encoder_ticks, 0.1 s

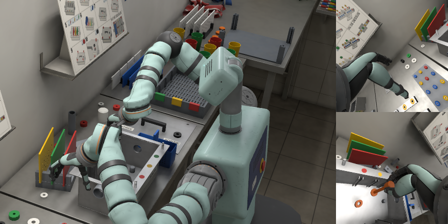R joints 128 31 -90 110 -129 119 -84, 408 13 212, 0 0 -100, 82 -57 1, 13, tips 13 27 104, 20 53 105, 5 54 105. L joints 4 99 37 130 122 -100 77, 382 340 279, 0 0 -100, -100 0 0, 81, tips 13 10 103, 18 -89 104, 3 -90 105. Torso joints 230. Base. Camera -190 1382 1256, 25 -81 -53, -93 -36 11
3505,2398,1020,3299,579,3401,1096,13,13,27,104,20,53,105,5,54,105,2096,3172,2467,3522,3440,914,2919,81,13,10,103,18,-89,104,3,-90,105,230,0,0,2048

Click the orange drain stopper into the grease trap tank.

3469,2339,1014,3324,557,3395,1183,0,16,52,93,17,39,100,4,41,99,2096,3172,2468,3523,3440,913,2920,81,13,10,103,18,-89,104,3,-90,105,230,0,0,2048
